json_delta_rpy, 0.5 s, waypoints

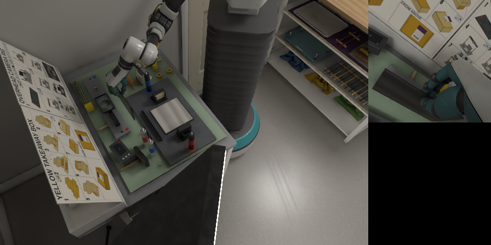R 462 -494 992, 0 0 -100, 65 -76 1, 0, tips 16 39 124, 24 53 125, 7 53 125, -10 43 56, -22 42 51. Base. Camera 1155 -107 1948, -52 -8 -85, -14 99 -1

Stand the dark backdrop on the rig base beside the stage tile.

{"arm": {"position": {"x": 51.8, "y": 131.9, "z": 5.8}, "rotation": {"roll": 0.1, "pitch": 0.1, "yaw": 0.1}, "thumb": {"thumb_x": 1.9, "thumb_y": 19.1, "thumb_z": -7.5}, "index": {"index_x": -2.9, "index_y": -10.7, "index_z": -4.0}, "middle": {"middle_x": -1.0, "middle_y": -8.1, "middle_z": -5.2}, "ring": {"ring_x": -0.3, "ring_y": -0.6, "ring_z": -0.1}, "little": {"little_x": 0.5, "little_y": -0.2, "little_z": 0.3}}, "base": {"forward": 0.0, "left": 0.2, "turn_left": 0.0}}
